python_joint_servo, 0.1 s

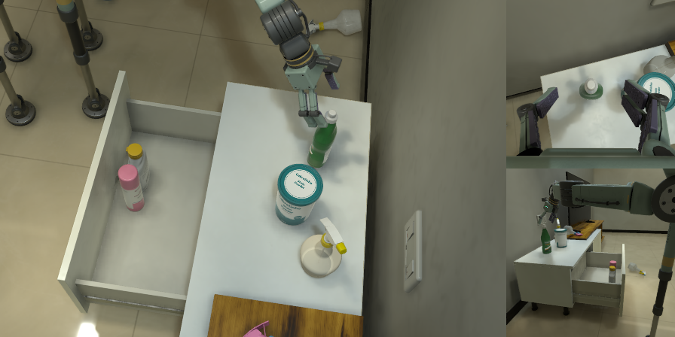R joints 37 94 83 47 117 76 -50, 678 -670 651, 45 -31 -84, -58 -82 0, 103. Torso joints 364. Camera 276 -1373 1779, 16 45 -88, 98 -21 7
arm.servo_j([0.641, 1.639, 1.456, 0.815, 2.038, 1.318, -0.871])
arm.gripper.move(0.103)
torso.move(0.364)

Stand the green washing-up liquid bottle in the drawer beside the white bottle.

arm.servo_j([0.655, 1.598, 1.475, 0.779, 2.054, 1.270, -0.866])
